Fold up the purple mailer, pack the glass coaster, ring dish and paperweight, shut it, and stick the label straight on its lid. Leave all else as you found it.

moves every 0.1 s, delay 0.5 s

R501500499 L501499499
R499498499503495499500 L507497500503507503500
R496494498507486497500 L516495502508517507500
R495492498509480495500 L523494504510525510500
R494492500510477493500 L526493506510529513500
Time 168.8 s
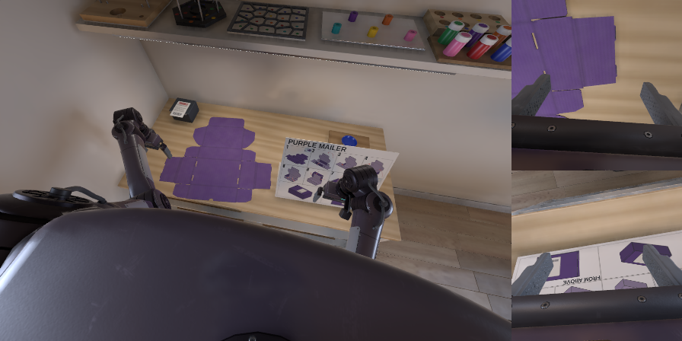C562 R572665307500600500404500526110e546619224 L393671367500600500404500526110e433613285

R492492501510476492500 L528494508510531514500
R492491503510474492500 L529494509510532514500
R492490505509472492500 L530492509509533514500
R492489505509471491500 L530491508509534513500
R492488505509471491500 L530490506508535511500
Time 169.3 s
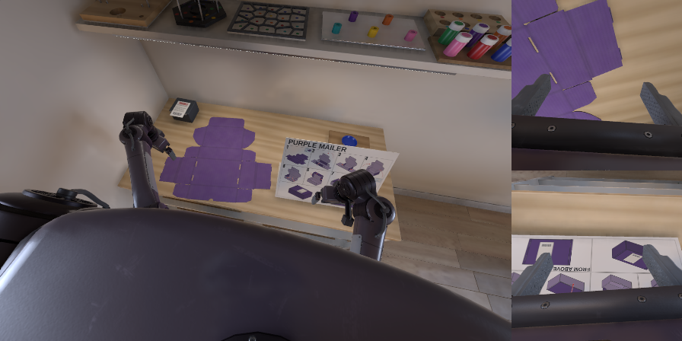C562 R570663307505599511400505504110e548619218 L401670369490599512416485552110e436616278

R492487506508470492500 L530488504508536510500
R493486508507469494500e539488506 L529486503508536508500
R493486509507469495500e530489508 L528486501506535505500e492497493
R494486510506470496500e519494511 L527485501505535503500e497499501
R494485511504470497500 L528484500504535502500e496499509
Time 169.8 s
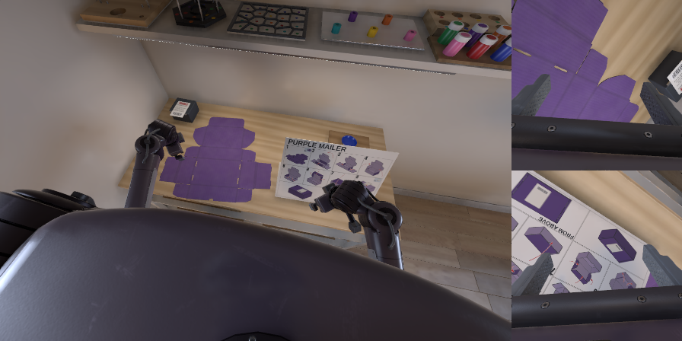C562 R565657310510594533414525456110e570617209 L417666374481590540470456585110e426616263

R494485512503470499500e514497526 L528483500501535501500e495496520
R495485512502471500500e529486531 L528483500499534501500e494494530
R497485512500472501500e538478537 L530482499497533501500
R498485510498473501500e534476539 L532481498495533502500e486483546
R499484509497474500500e528474540 L531479497494532503500e478471551
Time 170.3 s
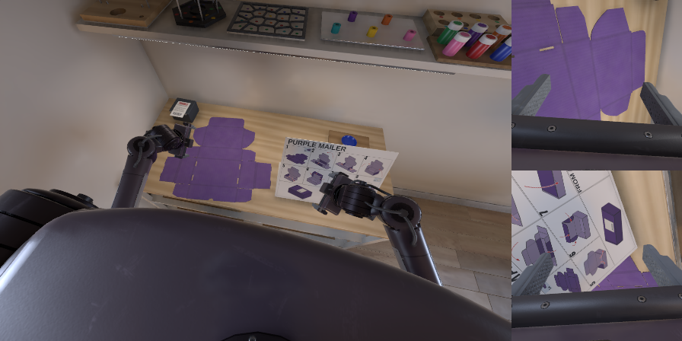C562 R561650316496588547456541420110e590611212 L433658375505583556534446577110e418614258

R499482508497475498500e525471540 L529479495493530505500e478464553
R500482506497477496500e524466538 L525479494494526507500e480458551
R502483503498480495500e523462535 L521479494495522507500e481452547
R503483502498481495500e520459532 L519479493495519507500e486449543
R504483501498482493500e515457532 L517479491496517508500e494450540
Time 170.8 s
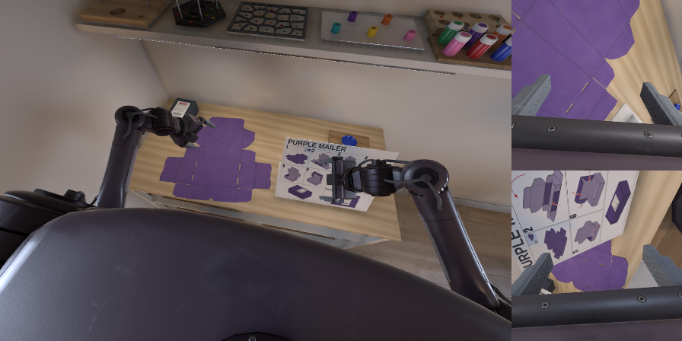C562 R558642322472588538504541409110e605603228 L450649375535585539576450542110e413609274

R505483501498482492500e510456531 L516478491497516509500e500451536
R505482501498482491500e506454531 L516478490498516510500e506451534
R506481501498482489500e502451530 L515477489498515510500e511452531
R507480500498481488500e498450529 L513477487499514511500e515452527
R507479499498480487500e493447527 L514475486500514512500e519449525
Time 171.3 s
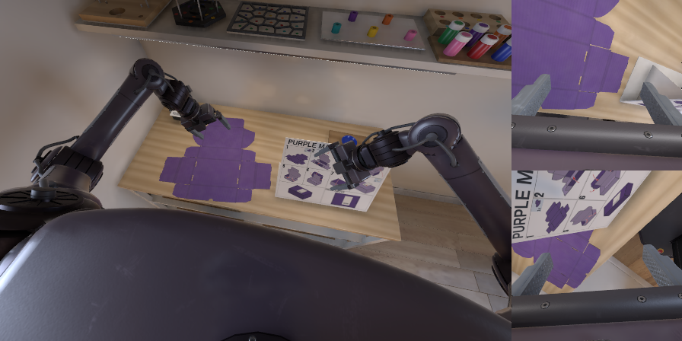C562 R559633325468592521544534417110e618583247 L464639371534593513593465507110e402586299

R508478498497480487500e488447526 L513474485500514512500e523449523
R509478498496481487500e484449523 L511475486499513512500e529452519
R508481498497483489500e482456519 L510478488499512511500e529459514
R504489499498490493500e488475511 L506486492500507506500e519475508
R501496499 L501495496500502502500
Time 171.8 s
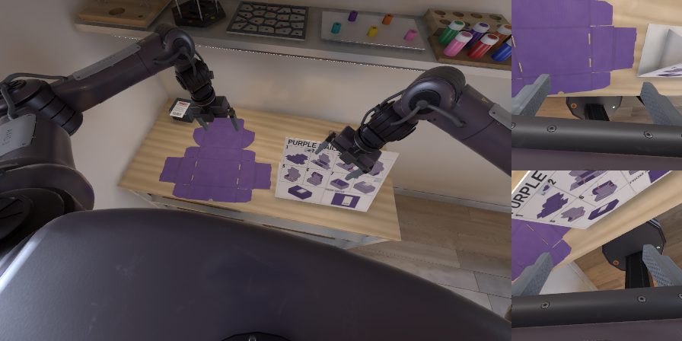C562 R562623325482598508576518438110e621557262 L472627365517599502596484479110e404558315

hold
hold
hold
hold
R500499498 L501499498
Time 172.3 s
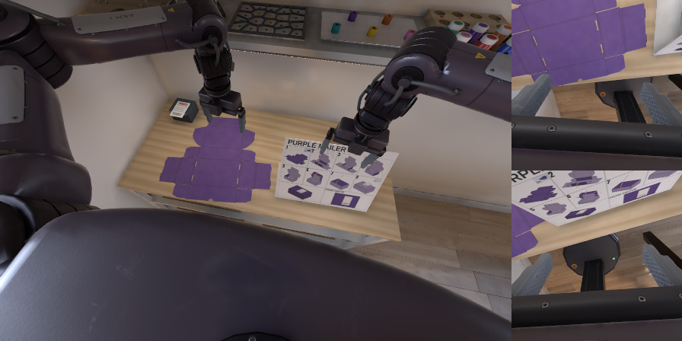C562 R565614325500600500592500461110e615533272 L477617360500600500592500461110e414536322

R500499497 L501499497
hold
R500499498
hold
hold
B501503504
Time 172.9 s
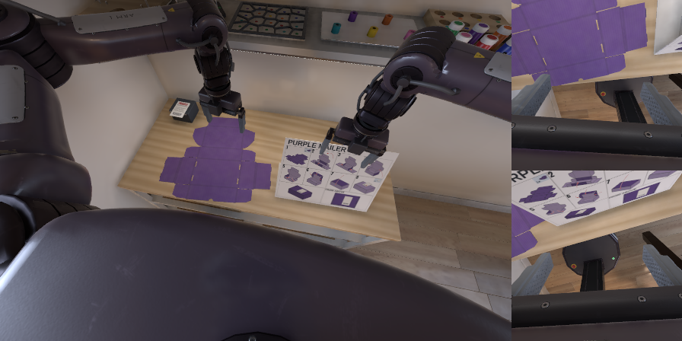C562 R565614325500600500592500461110e615533272 L477617360500600500592500461110e415536322

B502513517
B503526534
B504538549
B505545559
B506549563
B505547560
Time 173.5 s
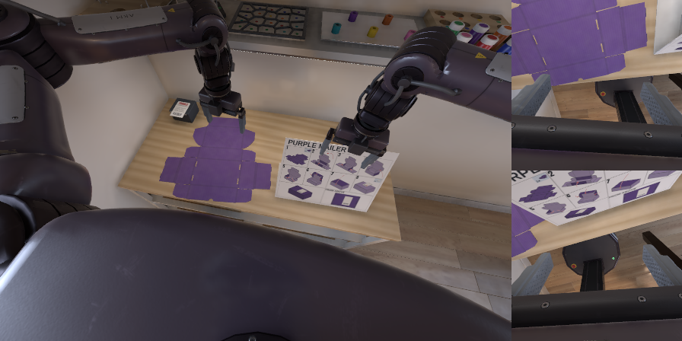C562 R565614325500600500592500461110e614533273 L477617359500600500592500461110e414536323

B504541552
B503530540
B502517524
hold
hold
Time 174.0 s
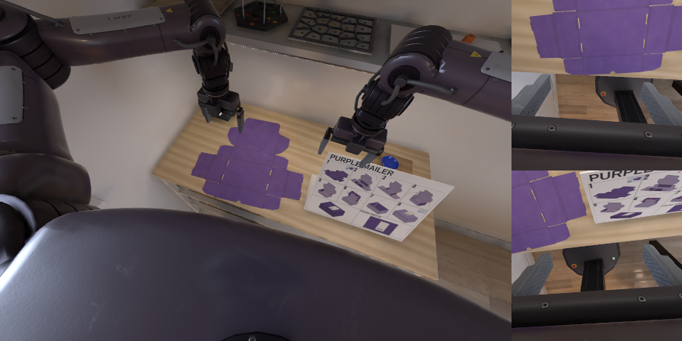C562 R564614325500600499592500461110e614533272 L476617359500600499592499461110e414536321

hold
hold
hold
hold
hold
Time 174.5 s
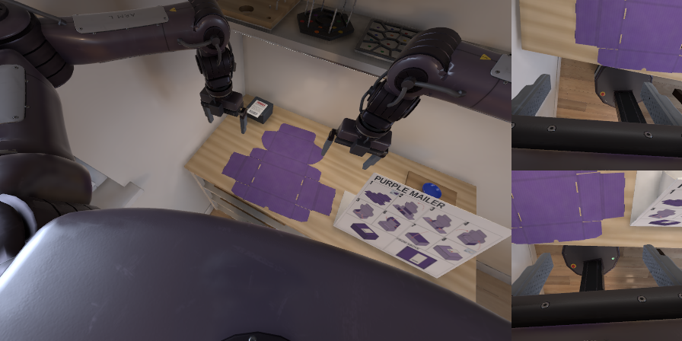C562 R567614324500600500592499461110e618534271 L479617359501600500592499461110e418535322

hold
L503498498
hold
L501500498
R499503499e498505502 L499504499e503504502
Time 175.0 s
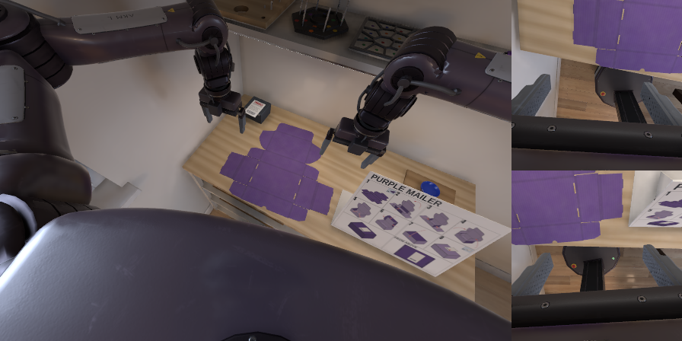C562 R565614325500600500592500461110e615533272 L477617359500600499592500461110e415536322

R498509499e498510502 L498509499e503510501
R499514498e498515502 L499514499e503516501
R500518498e499520502 L500518498e503520502
R500522499e499522503 L500522498e503521502
R501524499e498521503 L500524499e503521502
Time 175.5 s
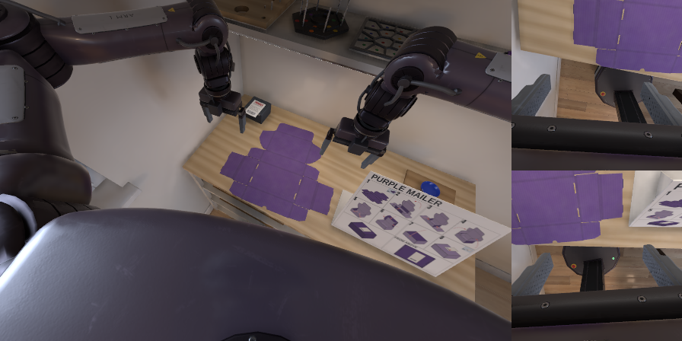C562 R565614325500600500592500461110e614533272 L477617359500600500592500461110e414536323

R500521498e498520502 L500521499e503521502
R500519498e499520502 L500518498e503520501
R500517499e499519502 L500517498e503519501
R500518499e498519502 L500518499e503519502
R499518498e498520502 L500518499e503519501
